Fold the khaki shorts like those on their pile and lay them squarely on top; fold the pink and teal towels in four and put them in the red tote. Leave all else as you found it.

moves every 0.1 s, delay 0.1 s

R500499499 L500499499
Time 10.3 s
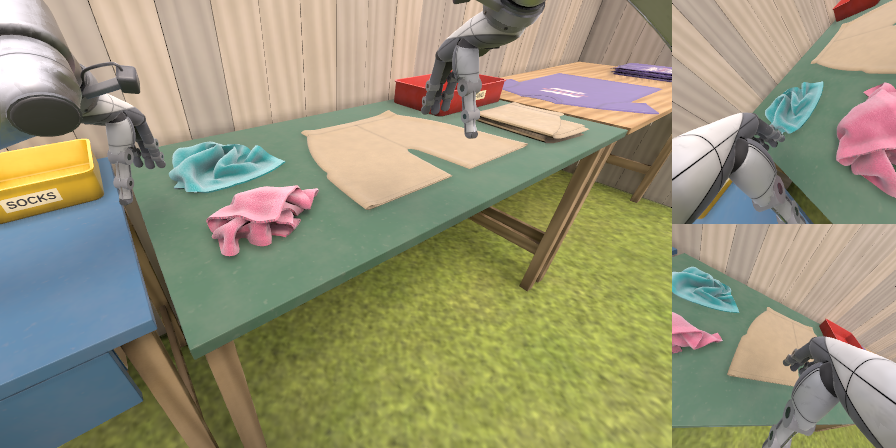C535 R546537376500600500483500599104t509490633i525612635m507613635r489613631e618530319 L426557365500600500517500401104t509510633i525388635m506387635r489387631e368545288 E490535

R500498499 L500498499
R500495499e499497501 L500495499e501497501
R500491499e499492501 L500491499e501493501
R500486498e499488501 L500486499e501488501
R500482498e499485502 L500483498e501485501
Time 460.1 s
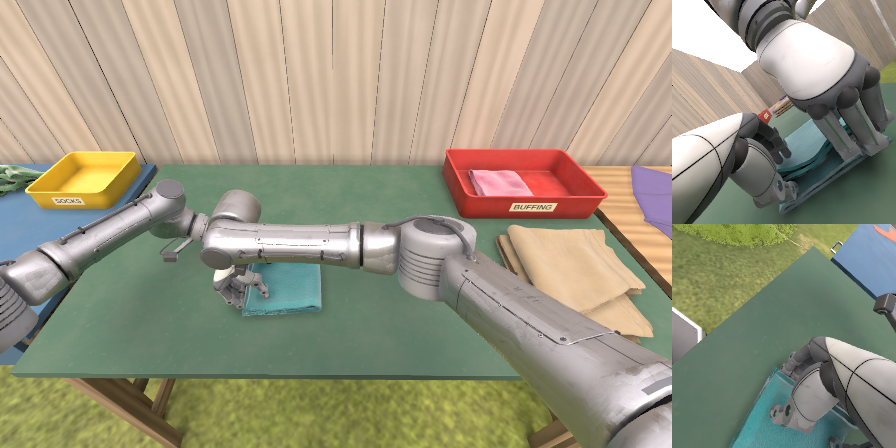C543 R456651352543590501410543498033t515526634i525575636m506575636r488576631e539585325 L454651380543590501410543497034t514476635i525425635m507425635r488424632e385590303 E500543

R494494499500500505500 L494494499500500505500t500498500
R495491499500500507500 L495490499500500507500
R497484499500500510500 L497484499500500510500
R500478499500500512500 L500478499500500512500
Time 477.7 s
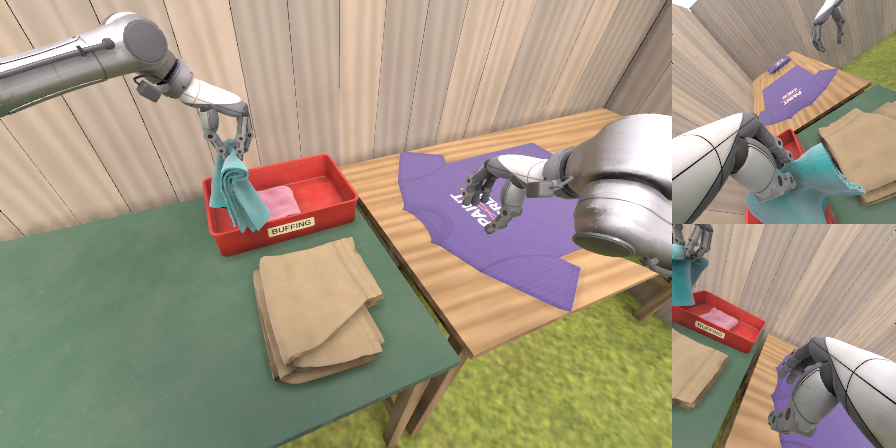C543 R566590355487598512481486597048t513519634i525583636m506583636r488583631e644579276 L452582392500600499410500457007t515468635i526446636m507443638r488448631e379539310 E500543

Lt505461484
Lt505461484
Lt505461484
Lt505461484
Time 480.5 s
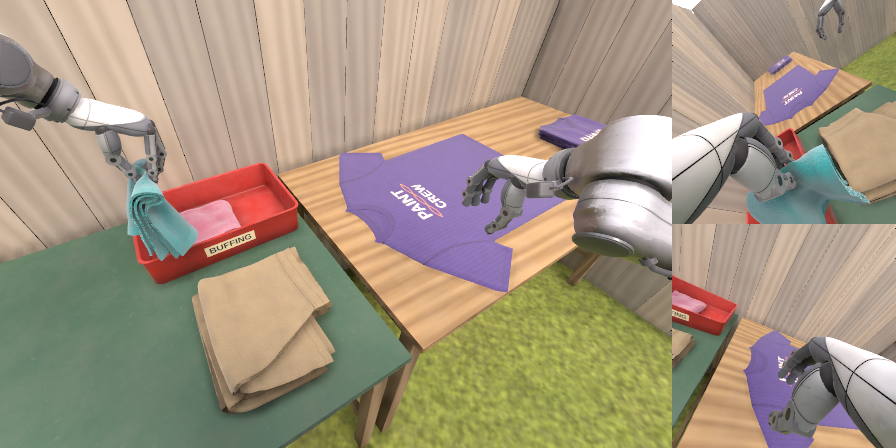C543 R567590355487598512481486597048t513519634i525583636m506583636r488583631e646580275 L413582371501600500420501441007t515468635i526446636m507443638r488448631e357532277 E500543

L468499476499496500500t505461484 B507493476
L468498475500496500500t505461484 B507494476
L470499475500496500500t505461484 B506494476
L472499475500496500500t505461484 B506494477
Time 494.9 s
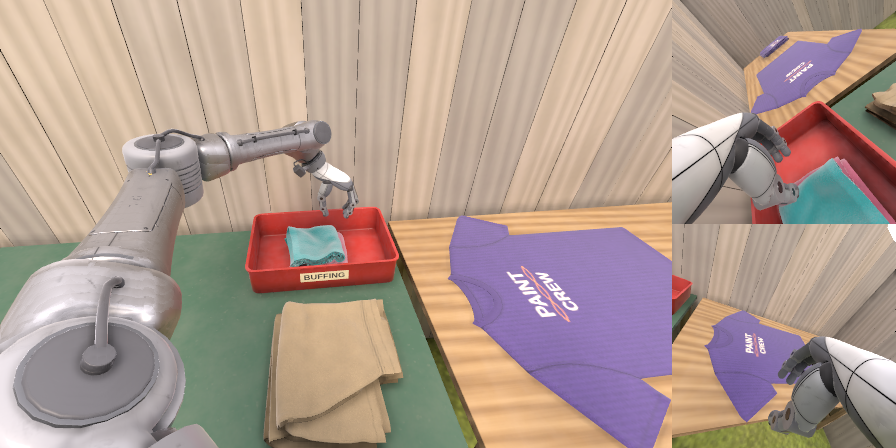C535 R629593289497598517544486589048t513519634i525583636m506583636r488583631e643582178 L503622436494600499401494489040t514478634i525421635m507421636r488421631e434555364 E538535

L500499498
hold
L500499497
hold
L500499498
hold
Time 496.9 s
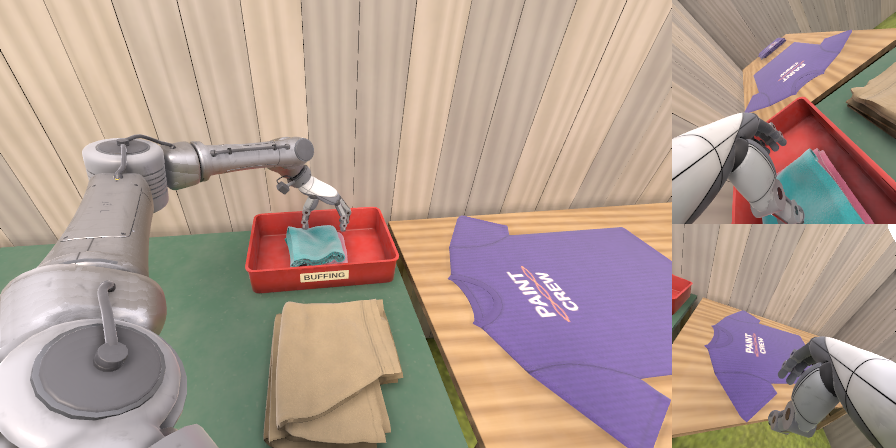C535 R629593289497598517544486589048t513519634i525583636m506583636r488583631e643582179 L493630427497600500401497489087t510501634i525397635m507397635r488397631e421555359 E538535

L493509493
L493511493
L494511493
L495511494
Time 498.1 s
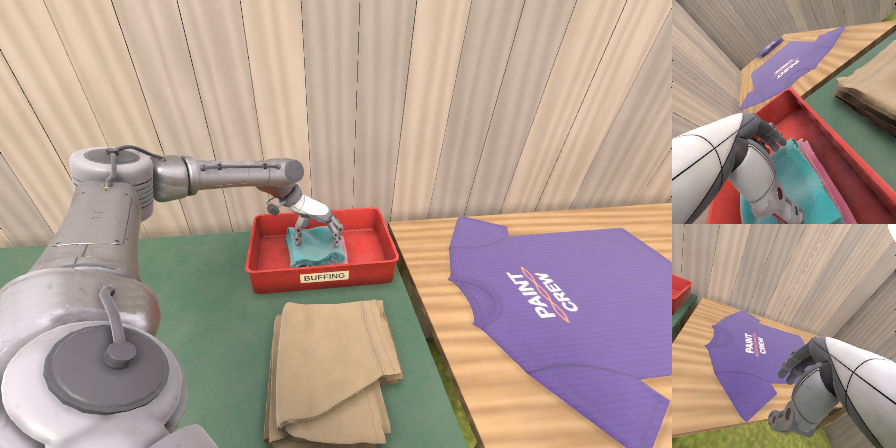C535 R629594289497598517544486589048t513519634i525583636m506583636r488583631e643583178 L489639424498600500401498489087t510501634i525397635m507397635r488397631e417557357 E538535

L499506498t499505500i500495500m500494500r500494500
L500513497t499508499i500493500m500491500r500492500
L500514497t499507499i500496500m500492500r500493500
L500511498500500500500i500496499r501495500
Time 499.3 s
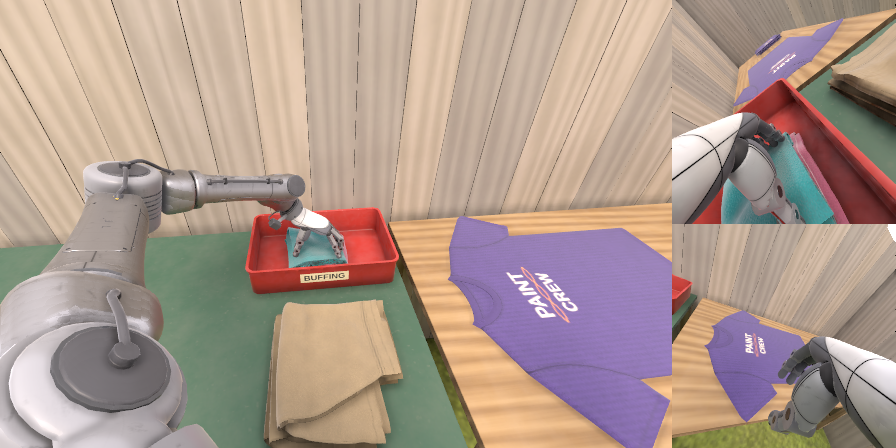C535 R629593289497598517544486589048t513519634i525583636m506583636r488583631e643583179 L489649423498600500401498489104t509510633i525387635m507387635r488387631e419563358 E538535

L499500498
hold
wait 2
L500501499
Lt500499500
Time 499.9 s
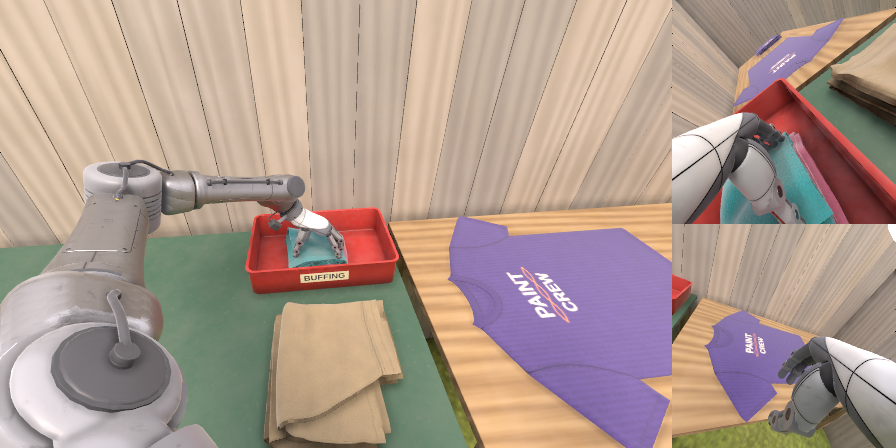C535 R629593289497598517544486589048t513519634i525583636m506583636r488583631e643583179 L489649423498600500401498489104t509510633i525387635m506387635r488387631e418563358 E538535

hold
L499500499i500501500
Li500502500
Li500503501
Lt500499500i500503501
L500501499i500504501m501500500
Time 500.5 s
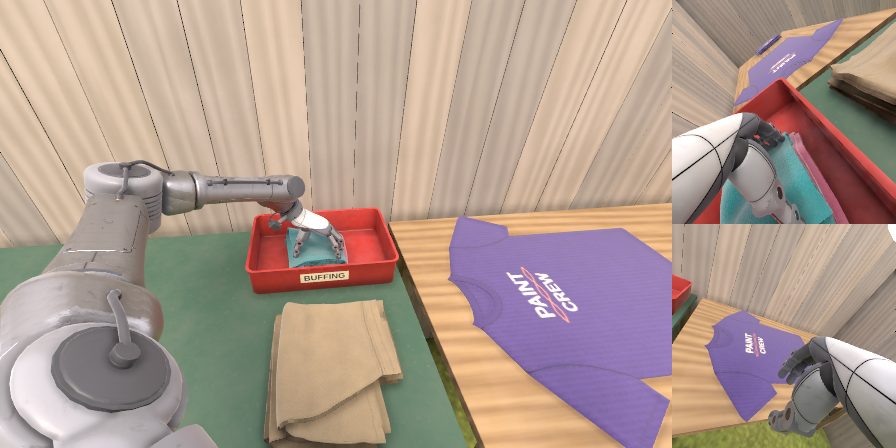C535 R629593289497598517544486589048t513519634i525583636m506583636r488583631e643583179 L489650423498600500401498489104t509510633i525389635m506387635r488387631e418563358 E538535

Lt500498500i500504501r501500500
Lt500497501i500503501
Li499503501
Li499504501
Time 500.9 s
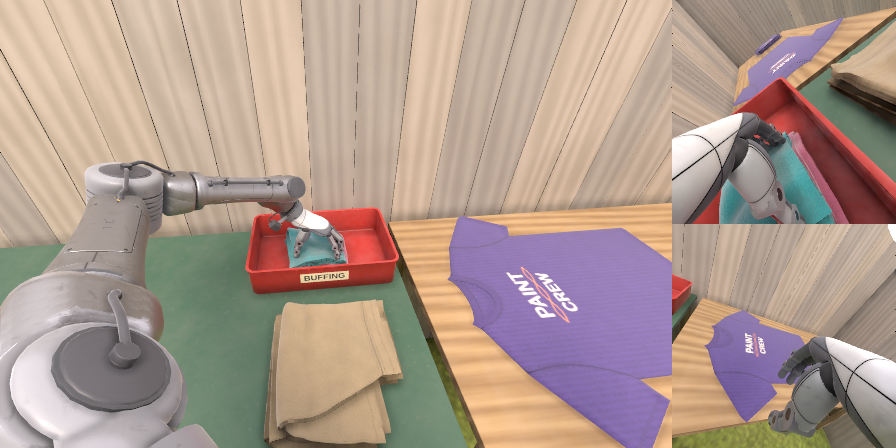C535 R629593289497598517544486589048t513519634i525583636m506583636r488583631e643583179 L489650423498600500401498489102t509508633i525393636m507387635r489387631e419564358 E538535

Lt500498500
hold
Lm499499501r499501500
hold
L499500499
Li500502500
hold
L500501499m500500499
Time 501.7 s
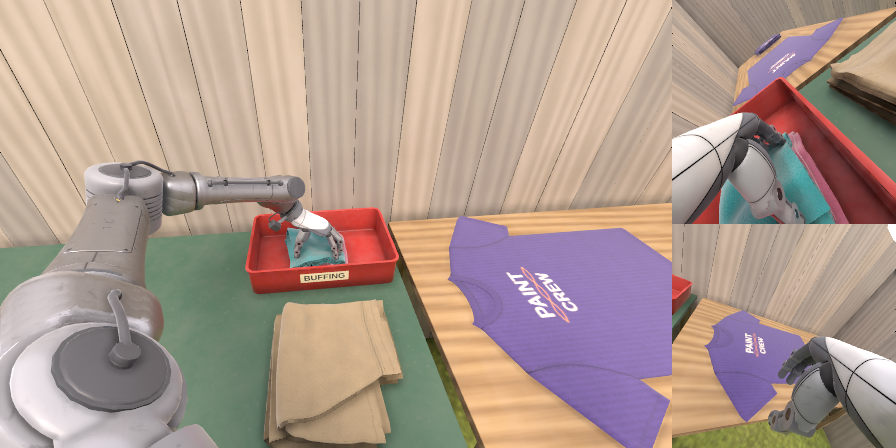C535 R629593289497598517544486589048t513519634i525583636m506583636r488583631e643583179 L489650423498600500401498489099t509506633i524395636m506387636r488387631e419564358 E538535

hold
Li501502501r500499500
Li501503501
hold
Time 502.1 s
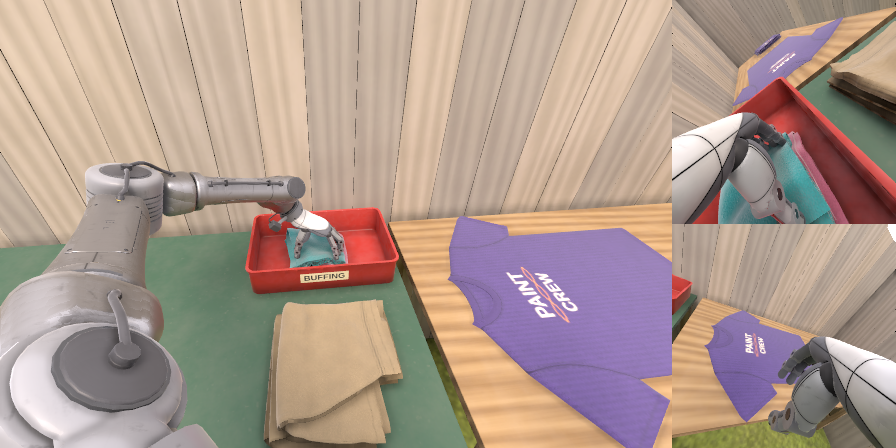C535 R629593289497598517544486589048t513519634i525583636m506583636r488583631e643583179 L489650423498600500401498489098t509506633i525396637m507387635r488387631e419564358 E538535

hold
hold
Li500501500r501500500
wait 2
L500496499i499501500
L499493499
L499487499
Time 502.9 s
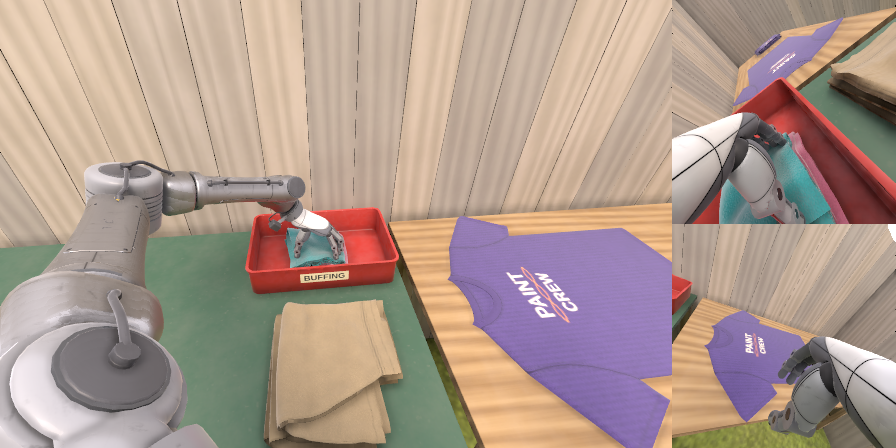C535 R629593289497598517544486589048t513519634i525583636m506583636r488583631e643583178 L489649423498600500401498489098t509506633i524396637m506387635r489386631e418563358 E538535

L500483499t500501500
L501478499t499503500i500498500r499500500
L501475500t499504500i501493499
L501473501i501492498
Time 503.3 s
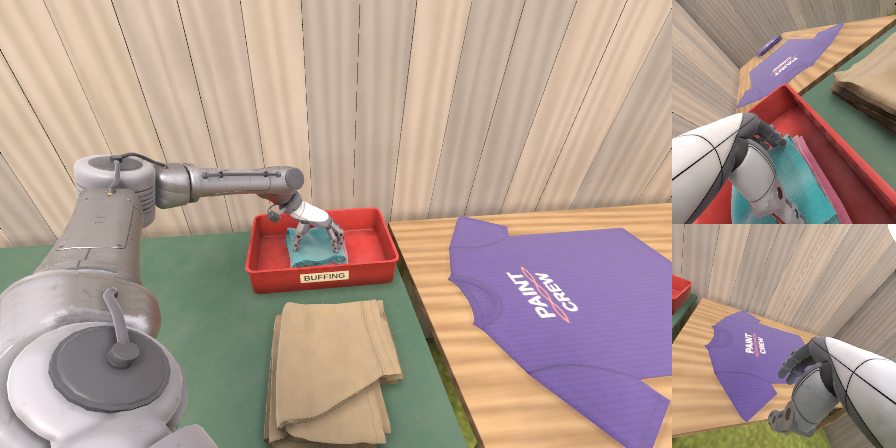C535 R629593289497598517544486589048t513519634i525583636m506583636r488583631e643583178 L489639423498600500401498489104t509510633i524391636m506387635r488386631e417559357 E538535

L502475502
L502475504i500498499
L503475505
L503478504
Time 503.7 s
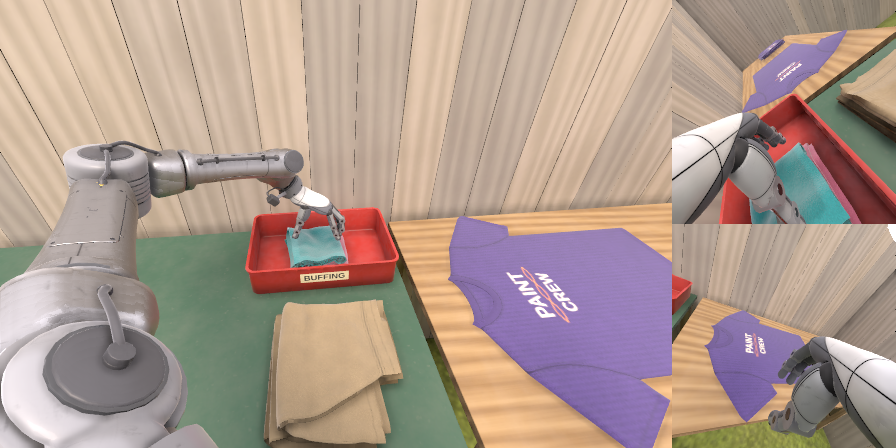C535 R629593289497598517544486589048t513519634i525583636m506583636r488583631e643583178 L490630425498600500401498489104t509510633i524393636m506387635r488386631e416555357 E538535

L504481504e507492505
L503485504e508493505
L502489502e506498504
L501494500
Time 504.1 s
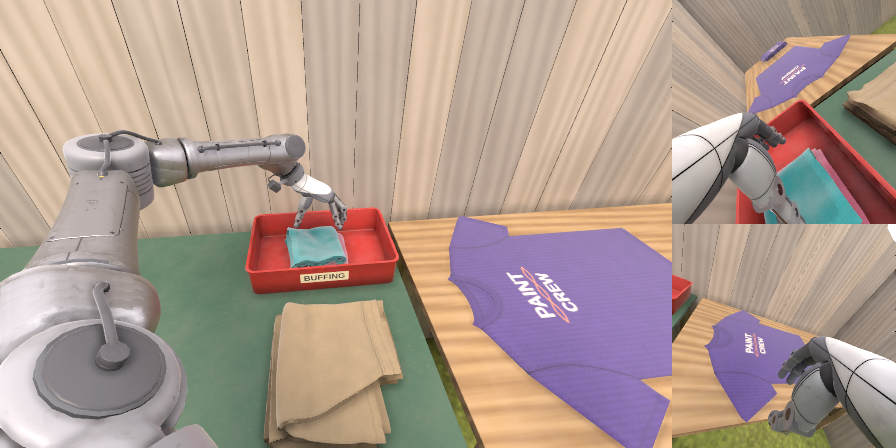C535 R629593289497598517544486589048t513519634i525583636m506583636r488583631e643582179 L491624427498600500401498489104t509510633i524393636m506387635r488386631e418551358 E538535

hold
hold
hold
L500499498501499500500
L500499497504498500500
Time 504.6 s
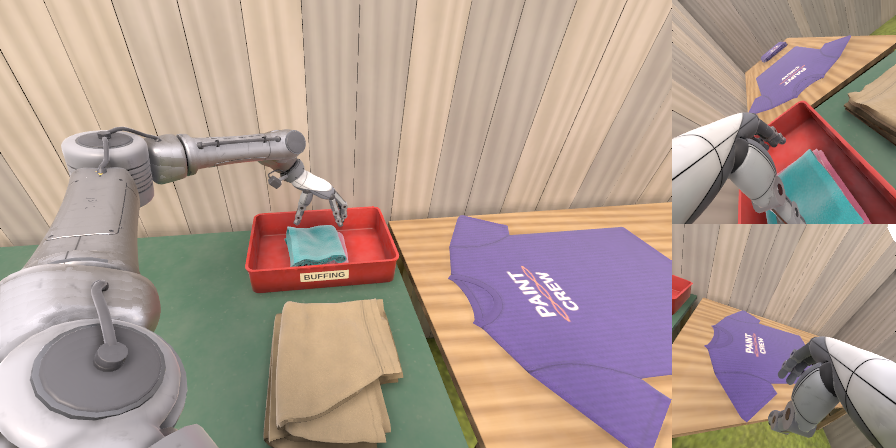C535 R629593289497598517544486589048t513519634i525583636m506583636r488583631e643582179 L491623427498600501401498489104t509510633i524393636m506387635r488386631e418551358 E538535

L500499496507497500500
L499499495509496500500
L499498494511495500500
L500498494512494500500
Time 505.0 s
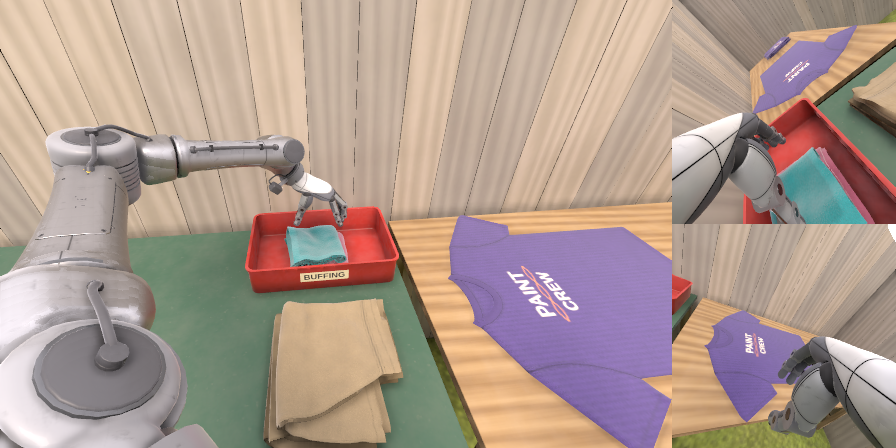C535 R629593289497598517544486589048t513519634i525583636m506583636r488583631e643582179 L491623426497599510401499484104t509510633i524392636m506387635r488386631e412548354 E538535

L500499493513494500500
L500499493513495500500
L500499493513495500500
L500500493513495500500
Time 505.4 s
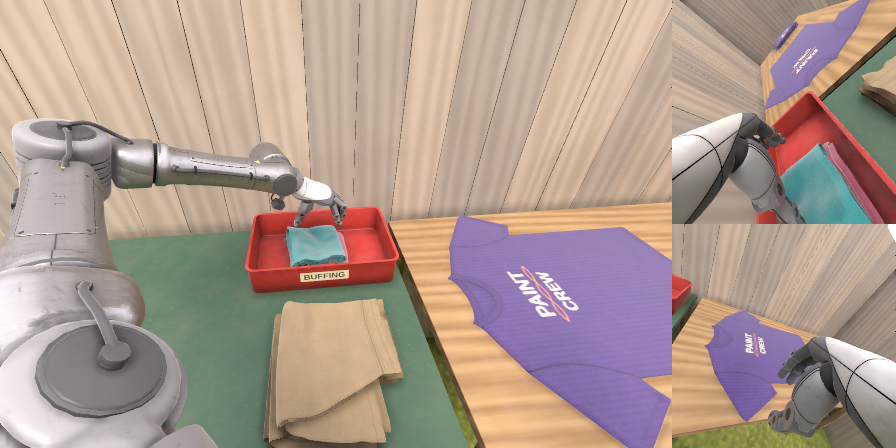C535 R629593289497598517544486589048t513519634i525583636m506583636r488583631e643582179 L491623425495595530403503475104t509510633i524393636m506387635r488386631e406545351 E538535

L501500493513495500500
L501500493513495499500
L500500494513494499500
L500500495513494500500
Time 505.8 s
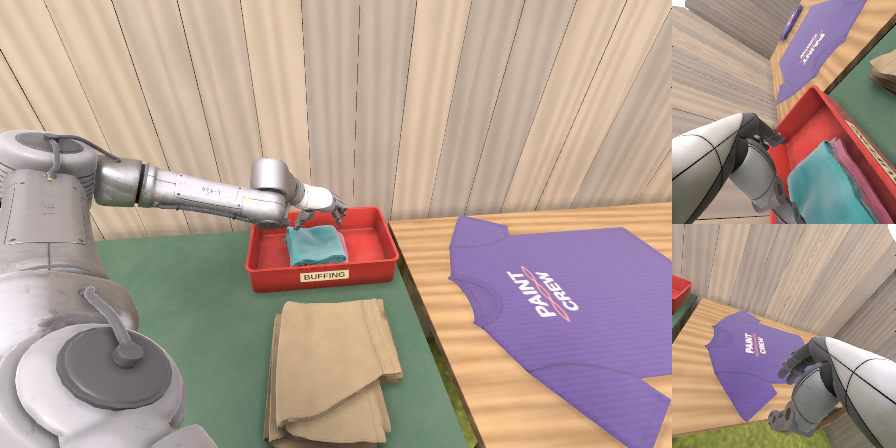C535 R629593289497598517544486589048t513519634i525583636m506583636r488583631e643582179 L492623423493589545405508469104t509510633i524393636m506387635r488386631e401552347 E538535

L500500495512495500500
L500500496510495500500
L499499498508496500500
L499499498506498500500
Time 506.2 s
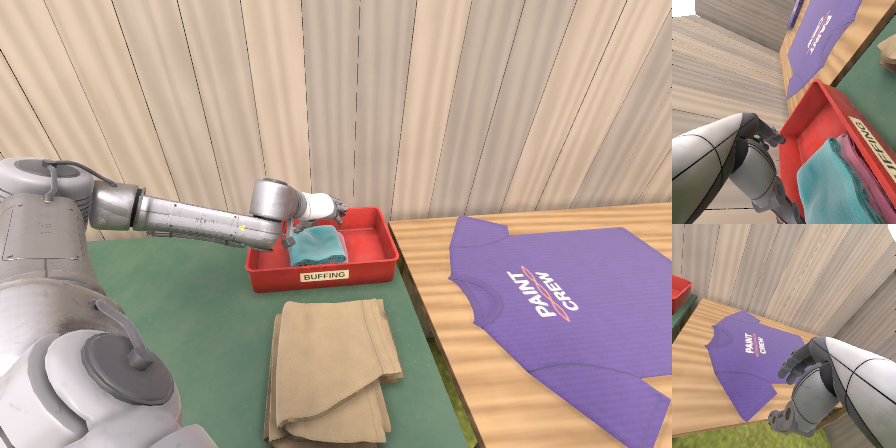C535 R629593289497598517544486589048t513519634i525583636m506583636r488583631e643582179 L492623422489581558408514463104t509510633i524393636m506387635r488386631e399559345 E538535

L499499498504499500500
hold
hold
hold
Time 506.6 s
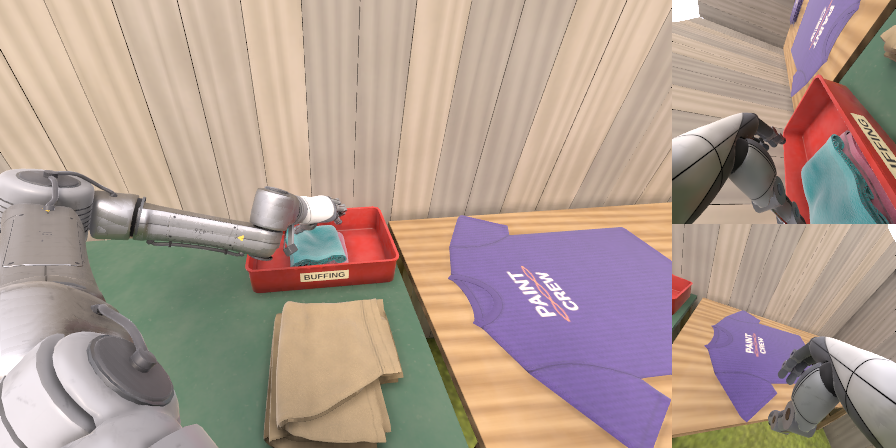C535 R629593289497598517544486589048t513519634i525583636m506583636r488583631e643582179 L491623422488579561408515463104t509510633i524393636m506387635r488386631e398561345 E538535

hold
hold
L500499500
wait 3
Le504496503
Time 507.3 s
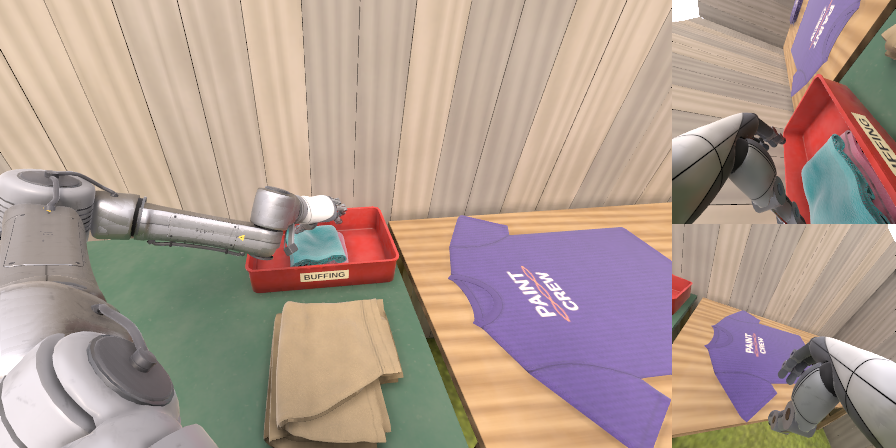C535 R629593289497598517544486589048t513519634i525583636m506583636r488583631e643582179 L491623422488579561408515463104t509510633i524393636m506387635r488386631e399561345 E538535

Le506486506
Re500502502 L500499499500500500500e507480507
Le507481506
L500497499e508479506
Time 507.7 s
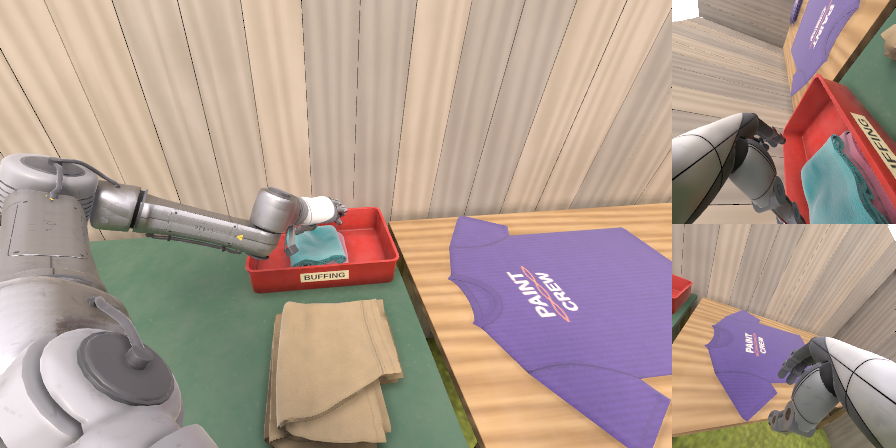C535 R629593289497598517544486589048t513519634i525583636m506583636r488583631e643583179 L492623422488579561408515463104t509510633i524393636m506387635r488386631e401554347 E538536

Le509481506
Le510484506
Le508483505
Le509484505
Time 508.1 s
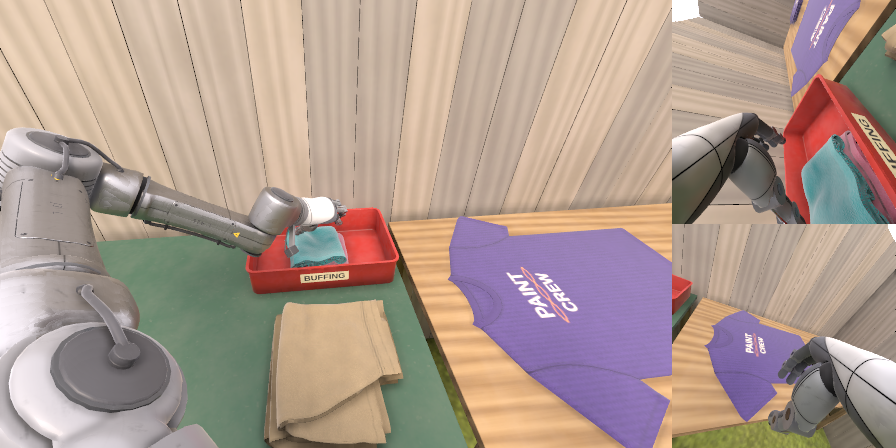C535 R629593289497598517544486589048t513519634i525583636m506583636r488583631e643583179 L492624422488579561408515463104t509510633i524393636m506387635r488386631e404546349 E538536

Le509485505
Le510486505
Le510486505
L500495496498500499500
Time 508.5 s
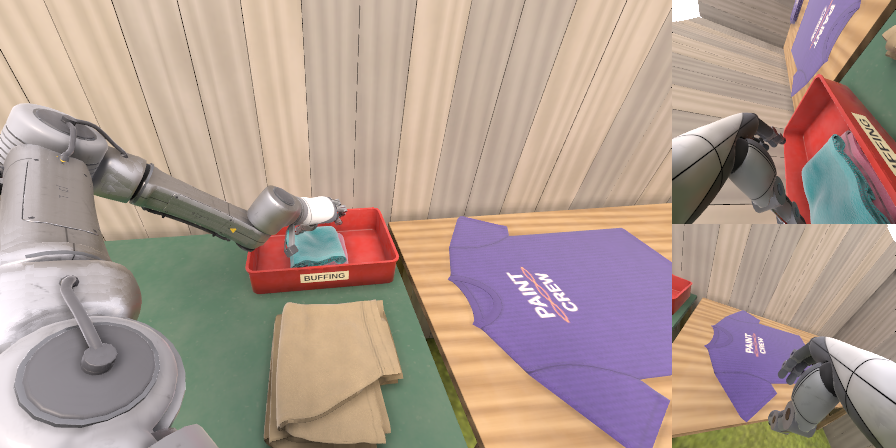C535 R629593289497598517544486589048t513519634i525583636m506583636r488583631e643583179 L491623422488579561408515463104t509510633i524393636m506387635r488386631e407540350 E538536

L500489493497499498500
L500482488495498497500e497486495
L501475483494498496500
L503470478492498495500
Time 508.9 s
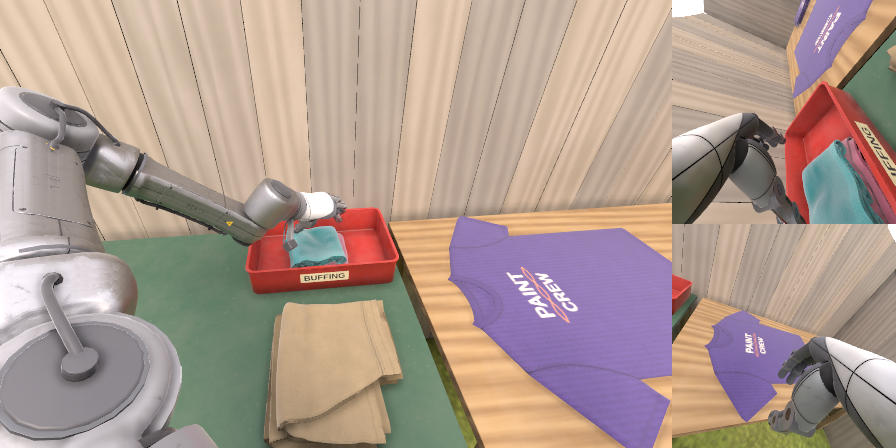C535 R629594289497598517544486589048t513519634i525583636m506583636r488583631e643583179 L492617417491583555410516460104t509510633i524393636m506387635r488386631e405534348 E538535

L503469475491497495500
L504470474491497494500
L505474472491496493500
L507477471491496493500
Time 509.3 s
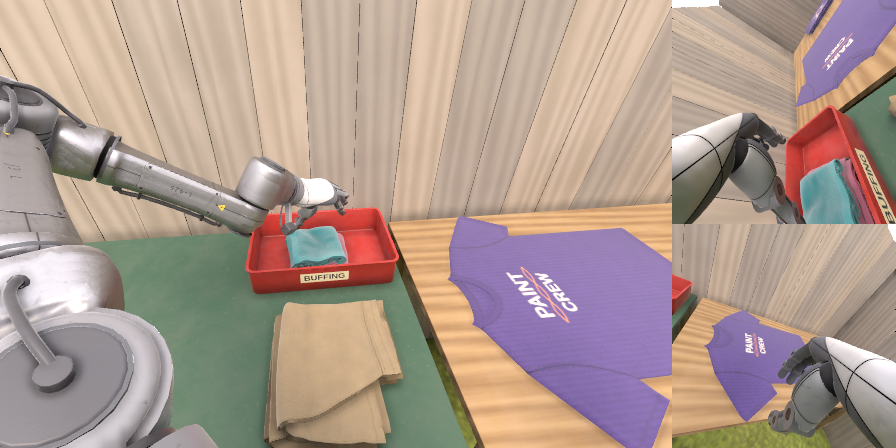C535 R629594289497598517544486589048t513519634i525583636m506583636r488583631e643583179 L494604405497591542414519453104t509510633i524393636m506387635r488386631e399528342 E538535

L509478470491496492500
L512479470492496492500
L514480469492496492500
L517480469492496492500
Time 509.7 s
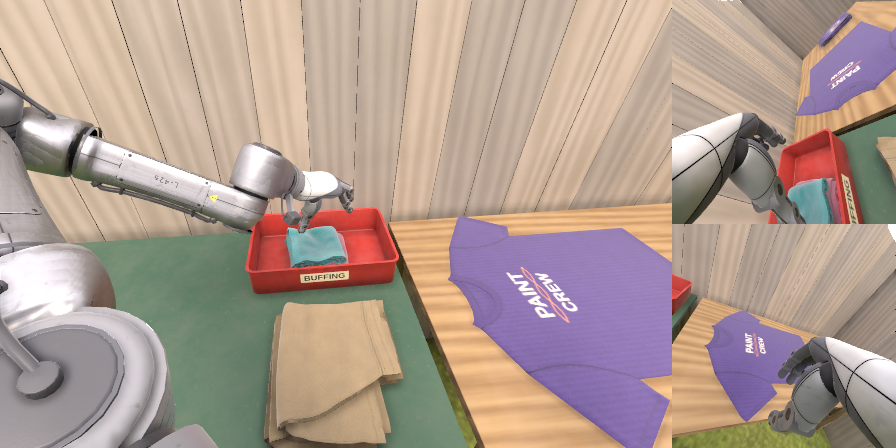C535 R629594289497598517544486589048t513519634i525583636m506583636r488583631e643583179 L499597393505595532419522446104t509510633i524393636m506387635r488386631e396526338 E538535

L519482469491496492500
L522484468492496492500
L523487467492496493500
L520490472493496494500
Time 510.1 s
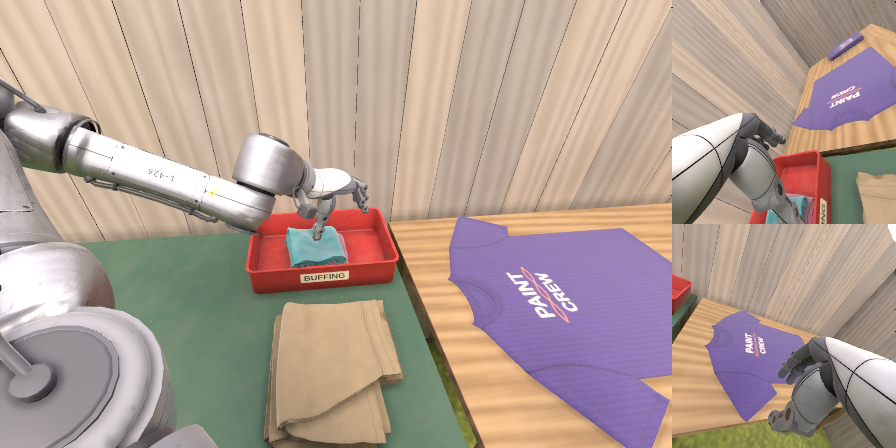C535 R629594289497598517544486589048t513519634i525583636m506583636r488583631e643583179 L508591380514597521425524438104t509510633i524393636m506387635r488386631e397525338 E538535

L515494479495498495500
L512496483496498496500e509493506
L511497484496498496500e513484505
L511495486497499497500e515476503
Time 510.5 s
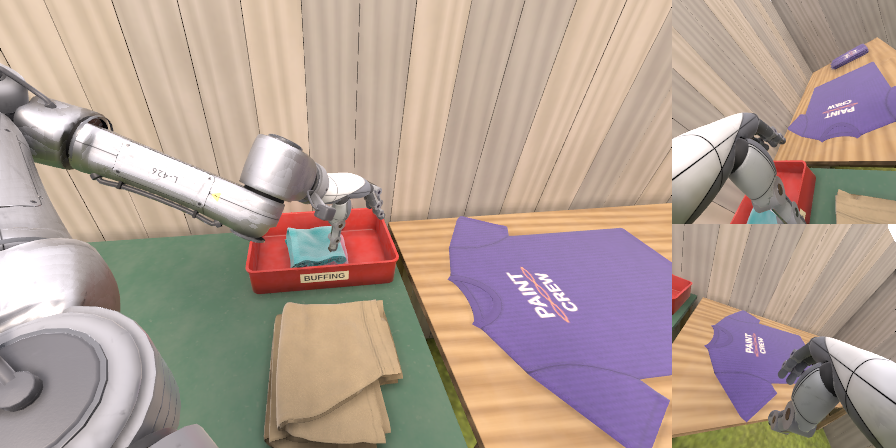C535 R629594289497598517544486589048t513519634i525583636m506583636r488583631e643583179 L515589371520597514429525434104t509510633i524393636m506387635r488386631e401522340 E538535

L508497489498499498500e513479502
L503498494
hold
hold
